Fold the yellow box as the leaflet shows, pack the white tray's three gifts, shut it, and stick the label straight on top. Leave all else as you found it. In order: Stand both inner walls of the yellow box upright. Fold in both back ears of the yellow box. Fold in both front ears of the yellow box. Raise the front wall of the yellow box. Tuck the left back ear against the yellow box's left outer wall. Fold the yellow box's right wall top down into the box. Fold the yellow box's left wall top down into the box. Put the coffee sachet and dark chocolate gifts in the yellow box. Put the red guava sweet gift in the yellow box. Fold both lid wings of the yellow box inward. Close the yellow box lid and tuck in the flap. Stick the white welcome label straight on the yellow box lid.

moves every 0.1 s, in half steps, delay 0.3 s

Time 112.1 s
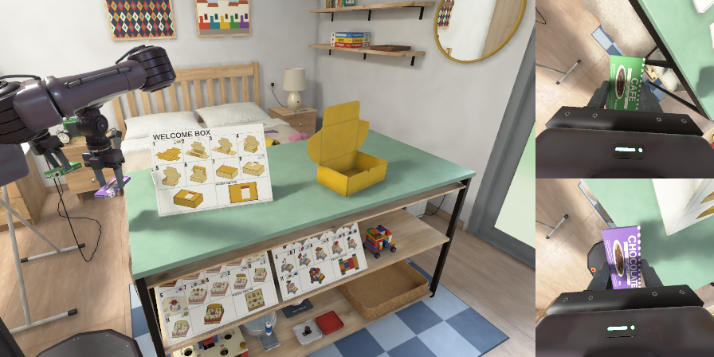C527 R371621468500600505599500487055e436527441 L309620504521597514591486462055e226537497

B455448511
B456449511
B458452511
B461455510
B463458509
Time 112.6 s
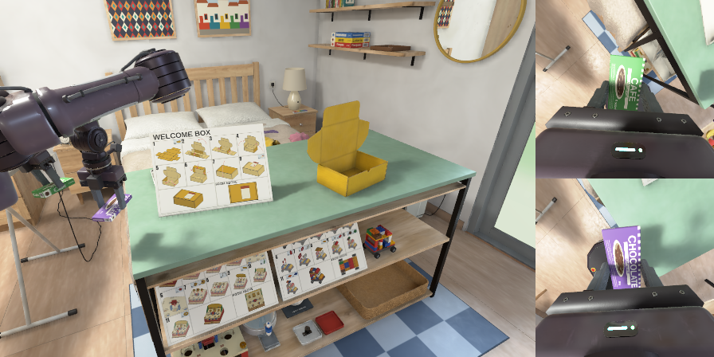C527 R385621436500600505600501491055e451527412 L322620468520597515593486466055e240537458

B466461508
B471466507
L503502503 B475471507
B480477506
B484482504
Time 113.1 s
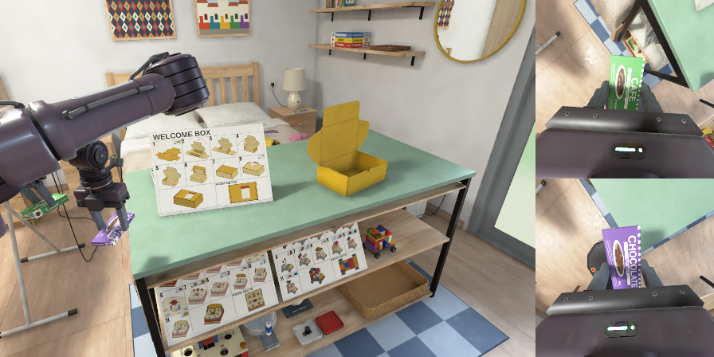C527 R398621410500600505600500494055e465527388 L334620440519597515594486469055e252537426

B490488502
B495494501
B499498501
B501497502
B503492503
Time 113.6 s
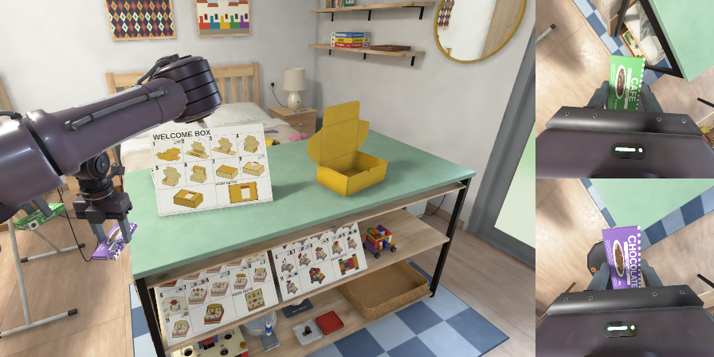C527 R404621399500600505600500496055e472527377 L339619428519597516595486471055e258537410

B504487504
B505483507
B507479509
B508475511
B508472511
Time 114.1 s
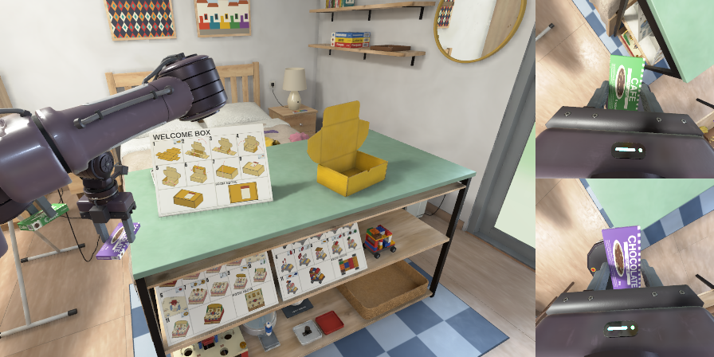C527 R407621400500600505600500497055e476527376 L342620428519597516595486472055e262537409

B509469512
B510465513
B511462514
B513458516
B514455518
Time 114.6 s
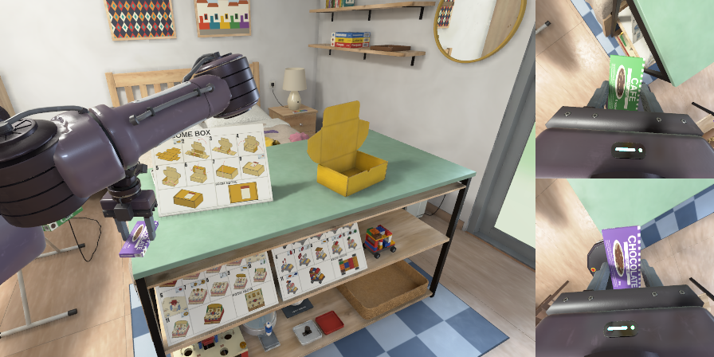C527 R420621402500600505600500501055e488527381 L353620427518597517596486476055e273537405

B514452519
B515449519
B517446521
B519441518
B519440522
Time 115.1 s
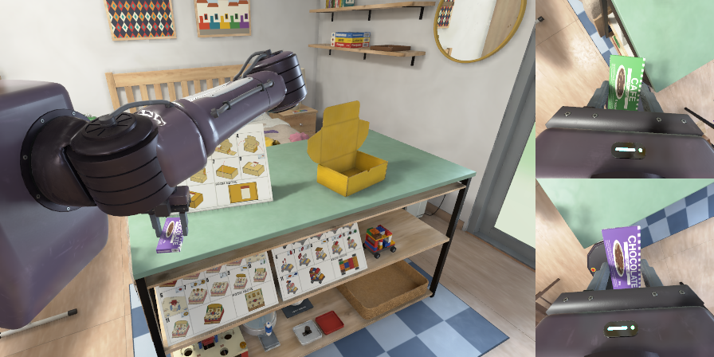C527 R440621405499600505600501508055e509527389 L372619426517597518598486483055e293537400

B520439525
B520438526
B520437526
B520435526
B520433527
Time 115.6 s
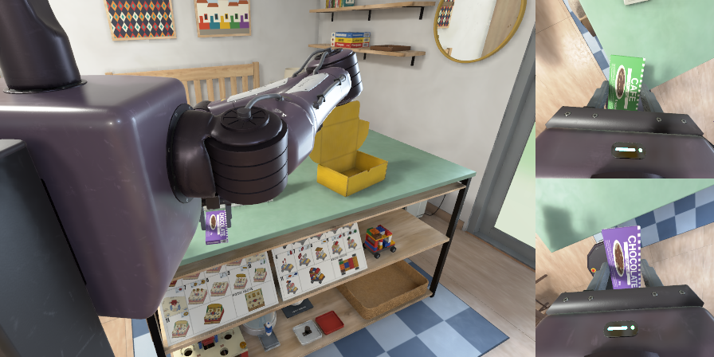C527 R467622414499600505599501517055e534528405 L398620429515597519599486491055e319538393

B521432527
B522431527
B523430528
B523429528
B522429528
